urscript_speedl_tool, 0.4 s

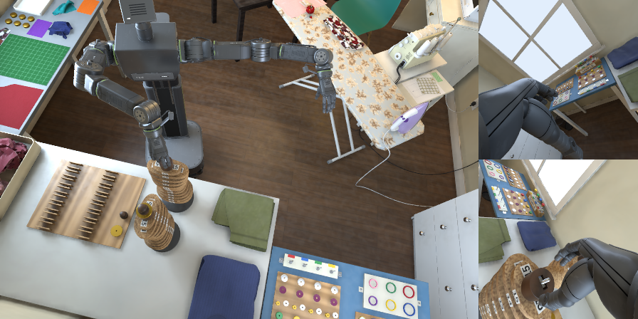R -202 1058 490, -1 100 0, 34 0 -94, 58, tips 13 4 105, 20 75 105, 6 74 106, -9 34 56, -18 33 50. L 457 1078 789, 6 95 -30, -20 30 93, 81, tips 13 10 103, 18 -89 104, 3 -90 105, -11 -90 102, -24 -88 86. Base. Camera 1569, 7 90 42, 100 -8 0

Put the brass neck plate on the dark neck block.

speedl(in_tool([-0.001, 0.002, -0.002, 0.00, 0.00, 0.00]), a=5) # right
rq_move(72) # right
set_thumb([0.000, 0.000, 0.000]) # right
set_index([0.000, 0.000, 0.000]) # right
set_middle([0.000, 0.000, 0.000]) # right
set_ring([0.000, 0.000, 0.000]) # right
set_little([0.000, 0.000, 0.000]) # right
speedl(in_tool([0.000, 0.000, 0.000, 0.00, 0.00, 0.00]), a=5) # left
rq_move(0) # left
set_thumb([0.000, 0.000, 0.000]) # left
set_index([0.000, 0.000, 0.000]) # left
set_middle([0.000, 0.000, 0.000]) # left
set_ring([0.000, 0.000, 0.000]) # left
set_little([0.000, 0.000, 0.000]) # left
set_base([0.000, 0.000, 0.000])
